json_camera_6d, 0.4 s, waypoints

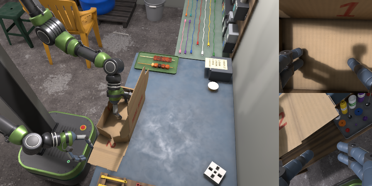R -245 269 977, 64 55 54, -56 81 -17, 43, tips 0 -31 145, 12 29 147, -12 30 146. L -78 78 1061, 27 63 73, -36 77 -53, 82, tips 0 50 145, 12 -49 147, -12 -49 147. Base. Camera 1684, -4 -61 -79
{"right": {"position": [-0.245, 0.269, 0.977], "rotation": [0.533, 0.190, -0.825, -0.559, 0.811, -0.174], "gripper": 0.043, "thumb": [0.000, -0.031, 0.145], "index": [0.012, 0.029, 0.147], "middle": [-0.012, 0.030, 0.146]}, "left": {"position": [-0.078, 0.078, 1.061], "rotation": [0.894, 0.120, -0.431, -0.359, 0.768, -0.531], "gripper": 0.082, "thumb": [0.000, 0.050, 0.145], "index": [0.012, -0.049, 0.147], "middle": [-0.012, -0.049, 0.147]}, "base": [0.000, 0.000, 0.000]}

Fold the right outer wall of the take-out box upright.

{"right": {"position": [-0.217, 0.284, 0.970], "rotation": [0.467, 0.167, -0.868, -0.486, 0.869, -0.094], "gripper": 0.044, "thumb": [0.000, -0.031, 0.145], "index": [0.012, 0.030, 0.146], "middle": [-0.012, 0.030, 0.146]}, "left": {"position": [-0.081, 0.085, 1.077], "rotation": [0.893, 0.136, -0.428, -0.364, 0.779, -0.510], "gripper": 0.088, "thumb": [0.000, 0.054, 0.146], "index": [0.012, -0.050, 0.147], "middle": [-0.012, -0.053, 0.147]}, "base": [0.000, 0.000, 0.000]}
